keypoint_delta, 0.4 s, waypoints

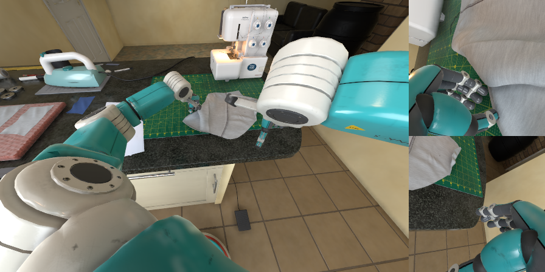R 129 213 186, 0 100 0, 62 0 78, 63, tips 10 -8 81, 14 69 82, 3 70 83, -8 70 80, -19 69 68. L -44 350 425, -11 99 3, -50 -2 -87, 15, tips 10 -18 82, 14 -43 83, 3 -43 83, -8 -43 80, -18 -44 72. Camera 1274, 0 77 64, 100 0 0

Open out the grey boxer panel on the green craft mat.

R500500500500500500500500500 L506512503501501500501501500t500500500i500500500m500500500l500500500
